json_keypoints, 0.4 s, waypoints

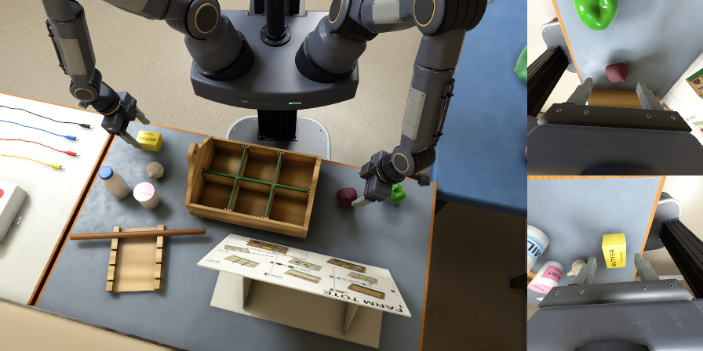R 242 -381 864, 5 33 -94, -99 14 0, 69. L 405 234 884, -8 -33 -94, 97 -23 -1, 81. Base. Camera 860 35 1892, -43 -5 -90, -5 100 -3
{"right": {"points": [236.4, -421.3, 976.6, 286.5, -387.3, 863.8, 197.9, -375.1, 863.6]}, "left": {"points": [415.2, 273.8, 996.5, 454.4, 222.5, 883.5, 356.1, 245.6, 884.0]}, "base": [0.0, 0.0, 0.000]}

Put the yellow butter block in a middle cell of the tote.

{"right": {"points": [239.7, -408.9, 944.7, 288.5, -374.5, 832.0, 202.7, -363.5, 831.4]}, "left": {"points": [415.4, 274.2, 996.6, 454.6, 222.8, 883.5, 356.3, 245.8, 884.1]}, "base": [-0.8, -0.4, 0.001]}
